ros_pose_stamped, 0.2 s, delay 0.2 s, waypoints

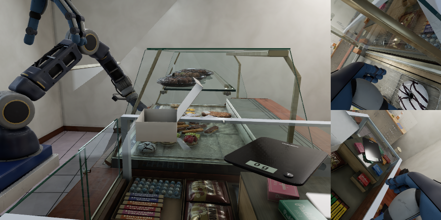R 547 -142 517, 0 0 -100, 100 0 0, 81, tips 13 -10 103, 18 89 104, 3 90 105, -11 90 102. L 533 565 160, 0 0 -100, -93 36 0, 81, tips 13 10 103, 18 -89 104, 3 -89 105, -11 -90 102. Camera 799 -561 492, -12 97 -23, 99 12 0
right_pose: {position: {x: 0.5475, y: -0.1425, z: 0.5170}, orientation: {x: -0.707, y: -0.707, z: 0.001, w: 0.000}}
right_gripper: {position: 0.0806}
right_thumb: {thumb_x: 0.0125, thumb_y: -0.0103, thumb_z: 0.1033}
right_index: {index_x: 0.0178, index_y: 0.0890, index_z: 0.1043}
right_middle: {middle_x: 0.0033, middle_y: 0.0896, middle_z: 0.1053}
right_ring: {ring_x: -0.0106, ring_y: 0.0899, ring_z: 0.1022}
left_pose: {position: {x: 0.5328, y: 0.5652, z: 0.1604}, orientation: {x: 0.566, y: -0.825, z: 0.001, w: 0.002}}
left_gripper: {position: 0.0806}
left_thumb: {thumb_x: 0.0126, thumb_y: 0.0103, thumb_z: 0.1033}
left_index: {index_x: 0.0178, index_y: -0.0890, index_z: 0.1043}
left_middle: {middle_x: 0.0034, middle_y: -0.0895, middle_z: 0.1053}
left_ring: {ring_x: -0.0106, ring_y: -0.0901, ring_z: 0.1021}

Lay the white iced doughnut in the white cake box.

right_pose: {position: {x: 0.5469, y: -0.1427, z: 0.5168}, orientation: {x: -0.707, y: -0.707, z: 0.000, w: 0.000}}
left_pose: {position: {x: 0.5551, y: 0.5672, z: 0.0964}, orientation: {x: 0.538, y: -0.843, z: 0.002, w: 0.000}}
